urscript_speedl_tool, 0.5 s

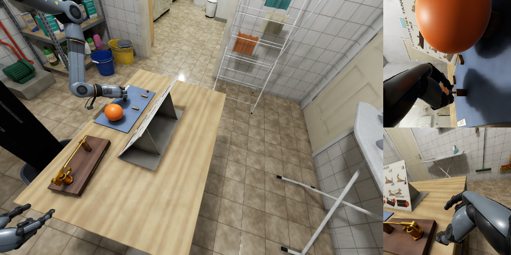R -405 618 99, 14 64 75, 96 9 -25, 40, tips 17 7 124, 27 85 125, 6 44 75, -13 40 67. L -316 672 735, 23 64 73, -97 24 10, 2, tips 17 -32 124, 24 -58 125, 6 -44 70, -13 -41 62. Base. Camera 1510, 10 78 62, 99 -13 0

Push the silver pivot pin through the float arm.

speedl(in_tool([0.000, 0.000, 0.000, 0.00, 0.00, 0.00]), a=5) # right
rq_move(148) # right
set_thumb([0.000, 0.000, 0.000]) # right
set_index([0.000, 0.000, 0.000]) # right
set_middle([0.000, 0.000, 0.000]) # right
set_ring([0.000, 0.000, 0.000]) # right
speedl(in_tool([-0.066, -0.033, -0.102, -0.05, 0.06, 0.09]), a=5) # left
rq_move(255) # left
set_thumb([0.000, 0.000, 0.000]) # left
set_index([0.000, 0.000, 0.000]) # left
set_middle([0.000, 0.000, 0.000]) # left
set_ring([0.000, 0.000, 0.000]) # left
set_base([0.000, 0.000, 0.000])
